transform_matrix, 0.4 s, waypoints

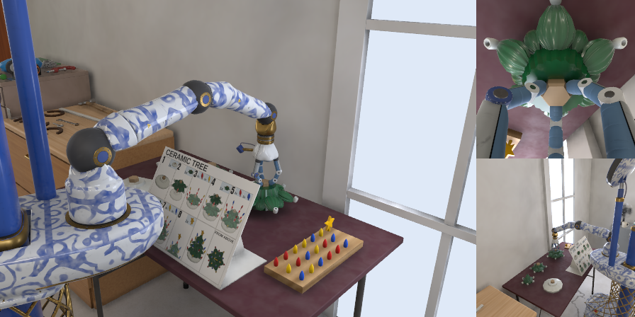R 652 242 849, 1 0 -100, 92 40 1, 29, tips 0 -22 146, 20 12 146, -19 12 146. Base. Camera -10 -1055 1514, 37 85 -37, 92 -39 1
matrix: -0.403 0.915 0.006 0.652 0.915 0.403 0.003 0.242 0.000 0.007 -1.000 0.849; gripper: 0.029; thumb: 0.000 -0.022 0.146; index: 0.020 0.012 0.146; middle: -0.019 0.012 0.146
base: 0.000 0.000 0.000

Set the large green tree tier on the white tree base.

matrix: -0.324 0.946 0.001 0.579 0.946 0.324 0.000 0.327 -0.001 0.001 -1.000 0.904; gripper: 0.014; thumb: 0.000 0.009 0.128; index: -0.015 -0.009 0.119; middle: 0.015 -0.009 0.118
